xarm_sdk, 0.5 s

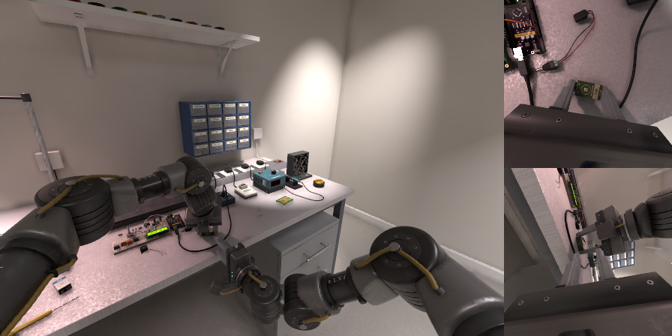R 639 184 788, 71 71 0, 0 0 100, 29. L 740 265 766, 45 12 -88, 26 -97 0, 47. Camera 142 14 1219, 93 14 -33, 15 -99 0
right.set_servo_cartesian([638.7, 184.3, 787.7, 89.9, -0.3, 135.1])
right.set_gripper_position(227)
left.set_servo_cartesian([740.5, 264.6, 766.2, 179.8, -28.0, 14.9])
left.set_gripper_position(361)

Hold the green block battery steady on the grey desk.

right.set_servo_cartesian([642.5, 188.4, 787.3, 89.9, -0.3, 135.0])
left.set_servo_cartesian([735.8, 264.0, 786.2, 179.8, -27.9, 24.7])
left.set_gripper_position(313)
